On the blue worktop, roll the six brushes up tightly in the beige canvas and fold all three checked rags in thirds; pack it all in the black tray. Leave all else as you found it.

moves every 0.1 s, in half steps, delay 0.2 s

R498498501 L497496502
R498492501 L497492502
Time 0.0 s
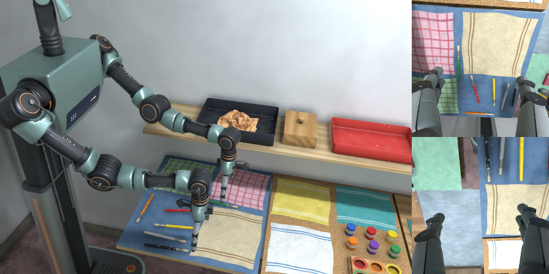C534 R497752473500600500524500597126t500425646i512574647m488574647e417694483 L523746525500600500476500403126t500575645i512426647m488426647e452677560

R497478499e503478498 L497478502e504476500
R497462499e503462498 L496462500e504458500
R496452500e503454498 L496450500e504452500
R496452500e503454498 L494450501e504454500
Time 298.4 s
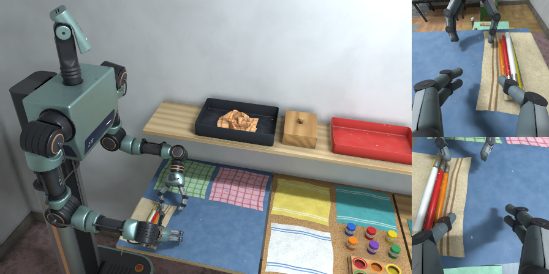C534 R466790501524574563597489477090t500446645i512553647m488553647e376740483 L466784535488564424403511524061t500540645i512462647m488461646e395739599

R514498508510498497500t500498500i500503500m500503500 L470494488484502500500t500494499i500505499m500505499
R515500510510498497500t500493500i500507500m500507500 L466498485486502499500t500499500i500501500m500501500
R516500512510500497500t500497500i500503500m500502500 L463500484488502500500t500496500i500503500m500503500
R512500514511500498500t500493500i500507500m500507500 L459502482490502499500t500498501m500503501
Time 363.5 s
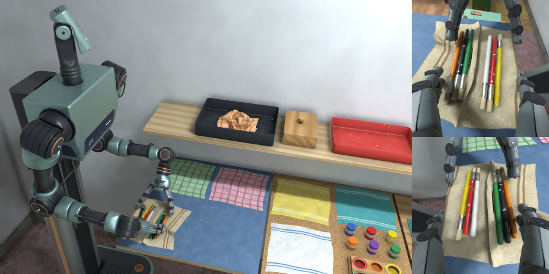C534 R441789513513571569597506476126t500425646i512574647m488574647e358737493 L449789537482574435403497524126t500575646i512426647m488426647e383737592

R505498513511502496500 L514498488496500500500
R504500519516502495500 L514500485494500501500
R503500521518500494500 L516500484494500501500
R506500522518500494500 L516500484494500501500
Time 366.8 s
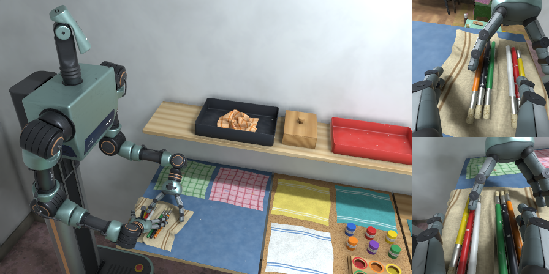C534 R444789524518548586597506476126t500425646i512574647m488574647e360737492 L460790529477567429403493524126t500575646i512426647m488426646e398739589

hold
R500498500
R502494496496500498500
R504488491493500495500 Lm500500499
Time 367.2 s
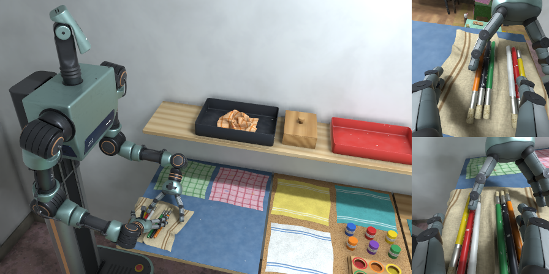C534 R444789524518548586597506476126t500425646i512574647m488574647e360737492 L461790529477567429403493524126t500575646i512426647m488425646e398739589

R504488486489500497500
R505492481487500498500
R507496473485500502500 Lm500500501
R508498465482498506500
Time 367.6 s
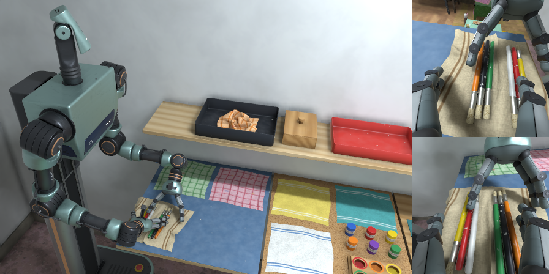C534 R445788521519553582597502476126t500425646i512574647m488574647e359737492 L461790529477567429403493524126t500575646i512426647m488425646e398739589

R508498458481498507500 Lm500501501
R511498455478500506500
R508502458481500507500
R508502465482500506500
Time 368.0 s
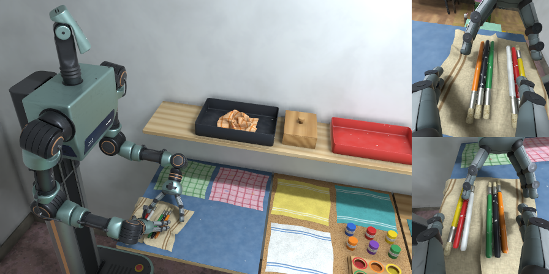C534 R447788513517564575597502476126t500425646i512574647m488574647e361738489 L461790529477567429403493524126t500575646i512426647m488425646e398739589

R505504476488500507500
R501508486493500508500 Lm500501501
R499510491497500506500
R501508495499498505500
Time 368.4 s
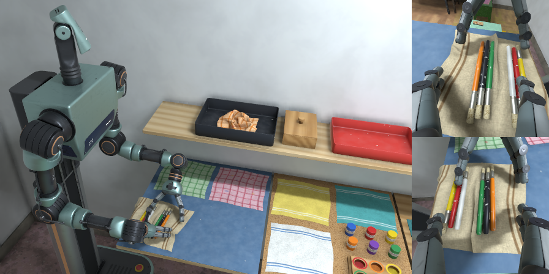C534 R448789506513573567597505476126t500425646i512574647m488574647e364739487 L461790529477567429403493524126t500575646i512426647m488425646e398739589

hold
R500500500499500503500 Lm500502500
R500500500
R503500498
